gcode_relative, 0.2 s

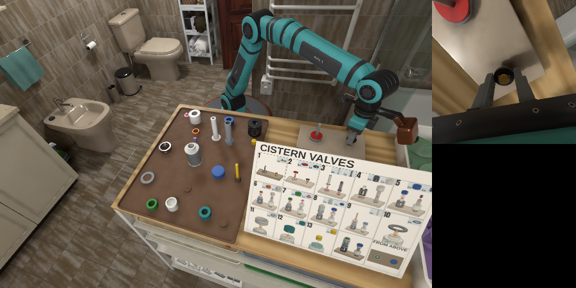R 786 322 58, 0 0 -100, -64 77 0, 32. Base. Camera 1304 -191 737, -67 2 -74, 15 98 -11

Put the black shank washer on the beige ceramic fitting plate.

G91 G1 X0.2 Y-0.2 Z-4.9 A0.0 B0.0 C0.0 S21.6
